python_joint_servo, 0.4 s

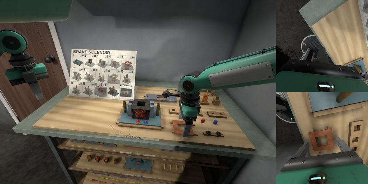R joints 2 63 -50 106 45 -59 -39, 336 -406 43, 0 0 -100, 99 -15 0, 96. L joints 13 39 -46 123 37 -99 95, 377 194 177, 1 0 -100, 64 -77 1, 0. Torso joints 946. Base. Camera -66 -195 448, 86 -2 -50, -3 -100 0
right.servo_j([0.042, 1.106, -0.870, 1.844, 0.778, -1.031, -0.685])
right.gripper.move(0.096)
left.servo_j([0.231, 0.685, -0.806, 2.148, 0.640, -1.734, 1.660])
left.gripper.move(0.000)
torso.move(0.946)
base.move(0.000, 0.000, 0.000)

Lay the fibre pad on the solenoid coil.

right.servo_j([0.043, 1.092, -0.875, 1.824, 0.773, -1.024, -0.693])
